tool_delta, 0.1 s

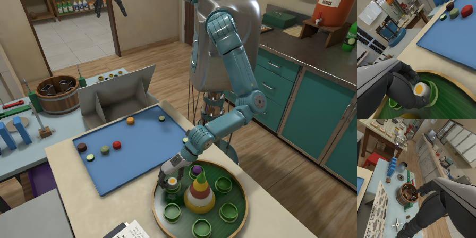R -296 335 1103, 0 100 0, -100 0 -3, 96, tips 15 -12 123, 21 106 124, 4 106 125. L -28 768 538, -1 100 -1, 90 1 44, 43, tips 15 -18 125, 22 -76 126, 4 -76 125. Base. Camera 813, 0 65 76, 100 0 0

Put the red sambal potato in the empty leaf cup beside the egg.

R500500500 L516493484500500505501t500500500i500500500m500500500
